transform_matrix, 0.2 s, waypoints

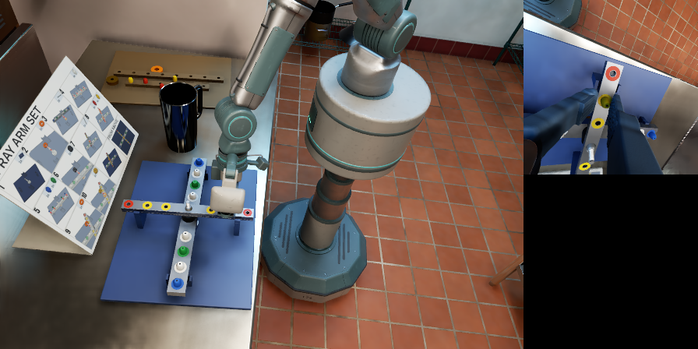R 350 486 996, -3 26 -97, -12 96 26, 22. Base. Camera 266 1017 1777, 2 -65 -76, -98 -15 10
matrix: -0.992 -0.119 -0.032 0.350 -0.123 0.958 0.258 0.486 0.000 0.260 -0.966 0.996; gripper: 0.022
base: 0.000 0.000 0.000

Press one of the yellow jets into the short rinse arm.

matrix: -0.992 -0.119 -0.026 0.350 -0.122 0.961 0.248 0.486 -0.004 0.250 -0.968 1.036
